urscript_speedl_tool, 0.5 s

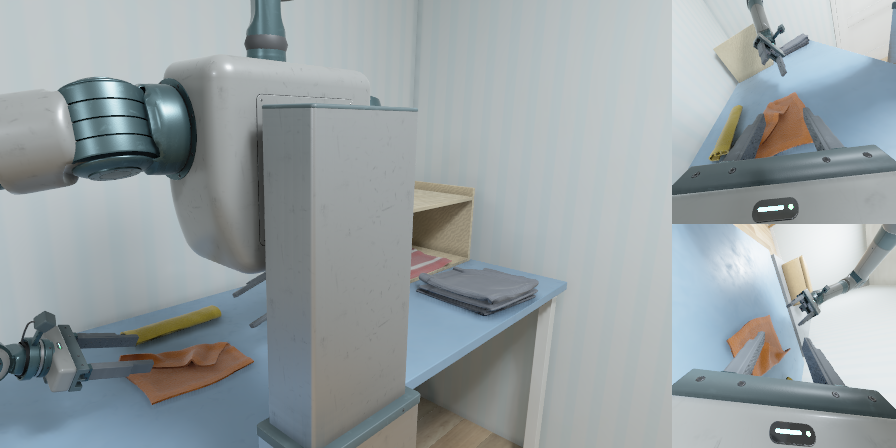R -203 434 1033, -69 27 -68, -49 -86 15, 71. L -387 456 854, 64 31 70, 63 30 -71, 70. Base. Camera 563, 0 22 98, 100 -1 0

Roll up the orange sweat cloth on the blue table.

speedl(in_tool([-0.010, -0.005, -0.009, 0.02, -0.04, 0.72]), a=5) # right
rq_move(115) # right
speedl(in_tool([0.000, 0.000, 0.000, 0.00, 0.00, 0.00]), a=5) # left
rq_move(115) # left
set_base([0.000, 0.000, 0.000])
